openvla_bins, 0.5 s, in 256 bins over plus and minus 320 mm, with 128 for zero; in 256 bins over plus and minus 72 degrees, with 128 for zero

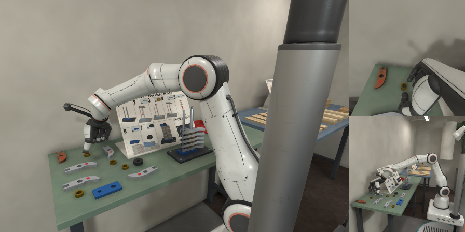R -394 150 863, -31 93 17, -24 -25 94, 22, tips 24 36 154, 24 97 156, 9 62 105, -14 57 94, -30 56 85. Base. Camera 451, 2 -95 -30

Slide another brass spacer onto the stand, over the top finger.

123 136 137 128 128 128 42 128 128 128 128 128 128 128 128 128 128 128 128 128 128 128 128 128 128
